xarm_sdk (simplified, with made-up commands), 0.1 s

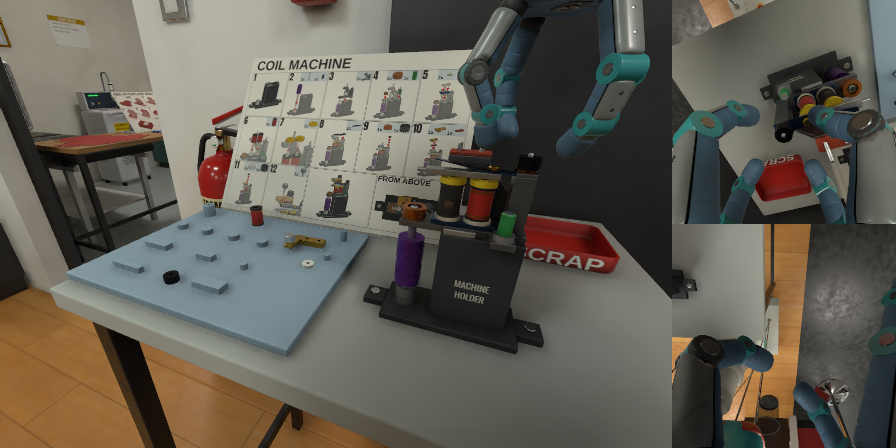R 403 -251 252, 0 0 -100, -69 -73 0, 27, tips 0 -20 111, 94 0 110, 0 20 111, -94 0 110. L 431 -15 184, -1 0 -100, -41 91 0, 55, tips 0 35 124, 35 0 123, 0 -34 123, -35 0 123. Base. Head 22 24. Camera 162 35 213, 85 34 -41, 37 -93 0
right.set_servo_cartesian([403.0, -250.9, 251.8, 179.8, 0.1, -43.4])
right.set_gripper_position(179)
right.move_thumb(0.0, -20.0, 111.4)
right.move_index(94.5, 0.0, 110.1)
right.move_middle(0.0, 19.9, 111.4)
right.move_ring(-94.4, 0.0, 110.2)
left.set_servo_cartesian([430.7, -14.9, 184.0, -180.0, -0.6, -155.6])
left.set_gripper_position(372)
left.move_thumb(0.0, 34.6, 123.6)
left.move_index(34.5, 0.0, 123.1)
left.move_middle(0.0, -34.0, 123.2)
left.move_ring(-34.7, 0.0, 123.0)
base.move(0.0, 0.0, 0.0)
head.move(22.0, 24.1)

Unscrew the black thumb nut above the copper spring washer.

right.move_thumb(0.0, -19.9, 111.4)
right.move_index(97.1, 0.0, 107.5)
right.move_middle(0.0, 19.5, 111.2)
right.move_ring(-96.4, 0.0, 108.4)
left.set_servo_cartesian([432.0, -14.6, 179.6, -181.0, 1.3, -158.2])
left.set_gripper_position(301)
left.move_thumb(0.0, 25.6, 123.6)
left.move_index(26.6, 0.0, 123.1)
left.move_middle(0.0, -26.0, 123.2)
left.move_ring(-26.7, 0.0, 123.0)
base.move(0.1, 0.0, 0.0)
